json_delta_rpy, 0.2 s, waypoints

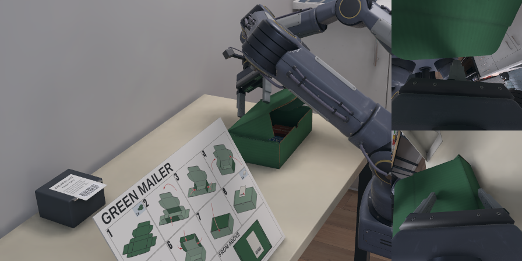R 567 -47 106, -38 68 -62, 79 -11 -60, 105. L 387 -64 205, -51 -40 -76, 31 -91 27, 0. Base. Camera -305 1340 832, 55 -71 -44, -81 -59 -6

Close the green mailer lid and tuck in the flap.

{"right": {"position": {"x": 0.2, "y": 0.0, "z": -0.6}, "rotation": {"roll": 0.0, "pitch": -0.1, "yaw": 0.0}}, "left": {"position": {"x": 6.7, "y": 0.0, "z": -5.5}, "rotation": {"roll": -0.2, "pitch": -0.4, "yaw": 0.5}}, "base": {"forward": 0.1, "left": 0.0, "turn_left": 0.0}}
